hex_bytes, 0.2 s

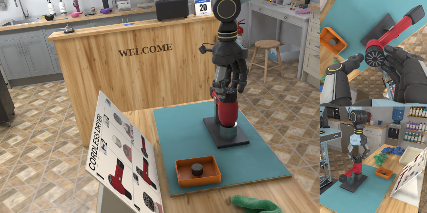R 192 420 886, 1 100 0, 62 -1 78, 61, tips 0 -40 175, 30 36 177, 0 45 178, -30 35 177. Camera 634, -5 46 89, 99 10 0

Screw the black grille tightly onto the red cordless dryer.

7EE80A6B98008008008D18007EF80D80081280E80080980E800811805
